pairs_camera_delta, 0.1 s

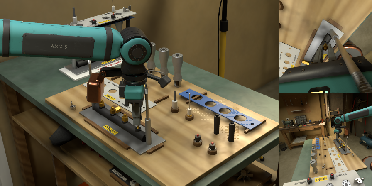R -6 74 1259, 4 87 48, -10 49 -87, 15. Camera 1608, -5 -87 -48

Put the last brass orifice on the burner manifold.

position x=+0 y=+1 z=+0 grip=-6
